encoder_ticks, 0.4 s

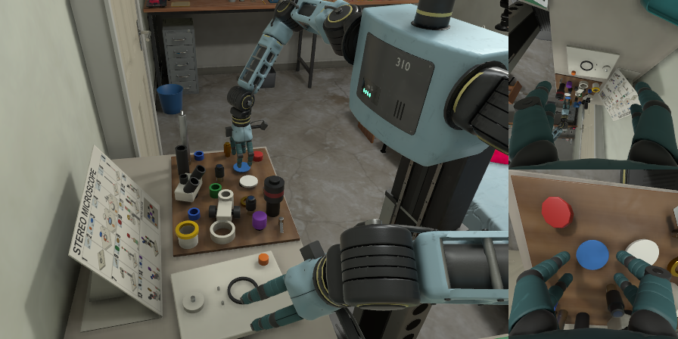R joints 57 92 -110 104 -106 39 114, 264 -474 67, 0 0 -100, 8 100 0, 63, tips 18 -39 131, 19 40 131, -19 40 131, -19 -40 131. L joints 116 79 -121 107 -57 67 25, 444 273 347, 6 -54 -84, 99 12 0, 112, tips 19 66 131, 19 -66 131, -19 -66 131, -19 66 131. Torso joints 856. Base. Camera 623 567 811, -29 -75 -59, -93 36 1
2699,3099,800,3237,844,2497,3345,63,18,-39,131,19,40,131,-19,40,131,-19,-40,131,3373,2948,669,3262,1400,2815,2333,112,19,66,131,19,-66,131,-19,-66,131,-19,66,131,856,0,0,2048

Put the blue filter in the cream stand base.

2693,3093,796,3228,840,2487,3348,63,18,-40,131,19,40,131,-19,39,131,-19,-39,131,3373,2948,669,3262,1400,2815,2333,112,19,66,131,19,-66,131,-19,-66,131,-19,66,131,856,0,0,2048
